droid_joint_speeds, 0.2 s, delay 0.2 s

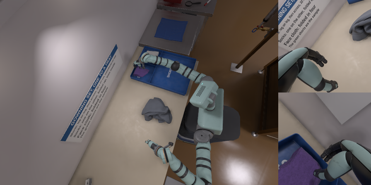R joints 96 48 -29 50 77 -98 48, 776 -310 87, 0 0 -100, 99 -11 0, 31, tips 13 18 104, 18 61 105, 4 62 105. L joints 93 119 -47 115 137 -83 36, 473 363 182, 0 0 -100, -95 30 0, 49, tips 12 -9 104, 18 -70 105, 4 -70 105. Torso joints 98. Base. Camera 466 385 1213, 18 -35 -92, -96 -25 -10

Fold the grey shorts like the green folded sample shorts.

[-0.01, 0.20, 0.16, 0.35, 0.36, -0.41, 0.08, 0.48, 0.000, -0.014, 0.000, 0.000, 0.013, 0.000, 0.000, 0.013, 0.000, 0.00, 0.00, 0.00, 0.00, 0.00, 0.00, 0.00, 0.39, 0.000, 0.000, 0.000, 0.000, 0.000, 0.000, 0.000, 0.000, 0.000, 0.000, 0.000, 0.000, 0.00]
